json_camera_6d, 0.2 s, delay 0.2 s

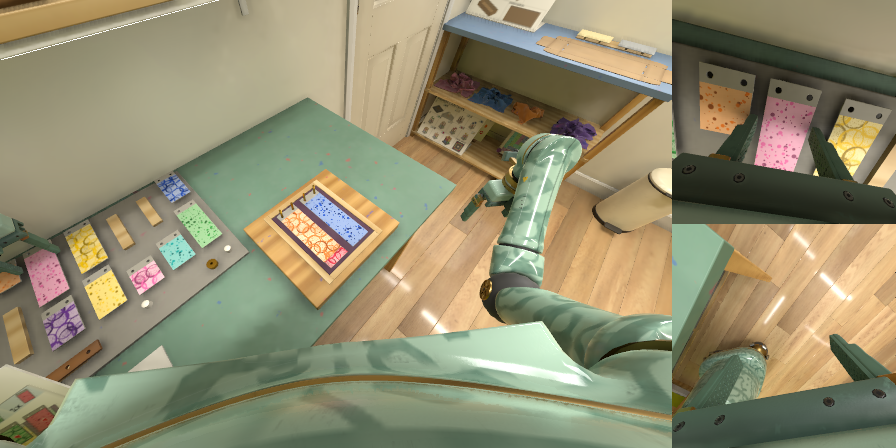R 415 -27 619, 0 52 86, 99 -9 6, 110. L -717 83 532, 0 52 86, 70 -61 37, 65. Base. Camera 532, 0 -52 -86
{"right": {"position": [0.415, -0.027, 0.619], "rotation": [-0.108, -0.852, 0.513, 0.994, -0.093, 0.056], "gripper": 0.110}, "left": {"position": [-0.717, 0.083, 0.532], "rotation": [-0.717, -0.598, 0.358, 0.697, -0.612, 0.373], "gripper": 0.065}, "base": [0.000, 0.000, 0.000]}

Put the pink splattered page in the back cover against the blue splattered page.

{"right": {"position": [0.415, -0.027, 0.619], "rotation": [-0.108, -0.852, 0.512, 0.994, -0.093, 0.056], "gripper": 0.110}, "left": {"position": [-0.716, 0.086, 0.539], "rotation": [-0.716, -0.599, 0.359, 0.698, -0.611, 0.373], "gripper": 0.065}, "base": [0.000, 0.000, 0.000]}
